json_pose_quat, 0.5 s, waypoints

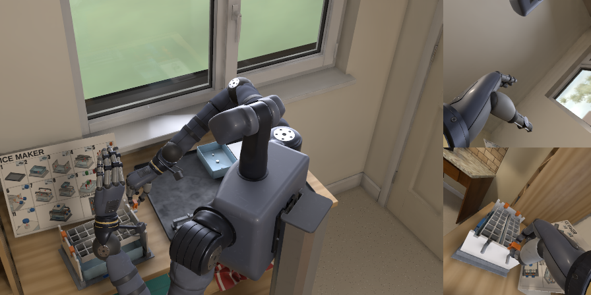R 520 -64 171, 12 26 -96, 48 83 29, 2, tips 16 34 124, 16 57 125, 7 45 63, -10 43 56, -22 42 50. L 393 167 589, 73 -50 47, 56 4 -83, 96, tips 15 12 123, 21 -106 124, 4 -106 125, -13 -107 122, -28 -104 102. Base. Camera -403 930 1532, 39 -66 -64, -85 -53 3
{"right": {"position": [0.520, -0.064, 0.171], "rotation": [0.026, 0.253, 0.956, 0.145], "gripper": 0.002, "thumb": [0.016, 0.034, 0.124], "index": [0.016, 0.057, 0.125], "middle": [0.007, 0.045, 0.063], "ring": [-0.010, 0.043, 0.056], "little": [-0.022, 0.042, 0.050]}, "left": {"position": [0.393, 0.167, 0.589], "rotation": [0.527, -0.159, 0.491, -0.675], "gripper": 0.096, "thumb": [0.015, 0.012, 0.123], "index": [0.021, -0.106, 0.124], "middle": [0.004, -0.106, 0.125], "ring": [-0.013, -0.107, 0.122], "little": [-0.028, -0.104, 0.102]}, "base": [0.000, 0.000, 0.000]}

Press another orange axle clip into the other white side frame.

{"right": {"position": [0.534, -0.075, 0.158], "rotation": [0.040, 0.252, 0.943, 0.215], "gripper": 0.000, "thumb": [0.017, 0.048, 0.119], "index": [0.019, 0.044, 0.120], "little": [-0.021, 0.042, 0.050]}, "left": {"position": [0.392, 0.168, 0.589], "rotation": [0.527, -0.160, 0.490, -0.675]}}
